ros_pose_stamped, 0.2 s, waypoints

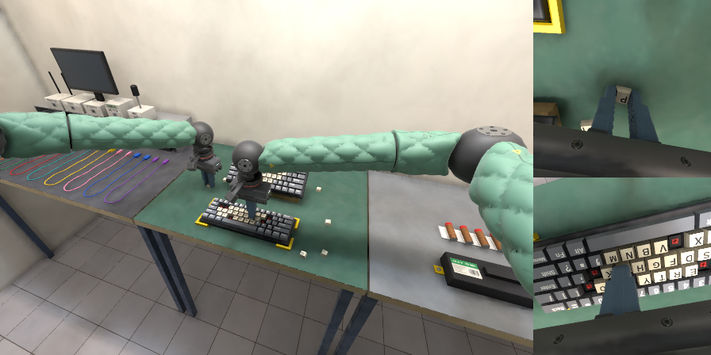R 653 147 47, 0 0 -100, 16 99 0, 0. L 817 353 13, 0 0 -100, 34 94 0, 16. Camera 150 18 577, 79 13 -60, 16 -99 0
right_pose: {position: {x: 0.6526, y: 0.1472, z: 0.0471}, orientation: {x: -0.081, y: -0.997, z: 0.001, w: 0.001}}
right_gripper: {position: 0.0000}
left_pose: {position: {x: 0.8171, y: 0.3534, z: 0.0134}, orientation: {x: -0.175, y: -0.985, z: 0.001, w: 0.000}}
left_gripper: {position: 0.0165}

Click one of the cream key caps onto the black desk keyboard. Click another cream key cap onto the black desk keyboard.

right_pose: {position: {x: 0.6511, y: 0.1283, z: 0.0593}, orientation: {x: -0.099, y: -0.995, z: 0.001, w: -0.003}}
right_gripper: {position: 0.0340}
left_pose: {position: {x: 0.8168, y: 0.3528, z: 0.0141}, orientation: {x: -0.175, y: -0.985, z: 0.001, w: 0.000}}
left_gripper: {position: 0.0000}
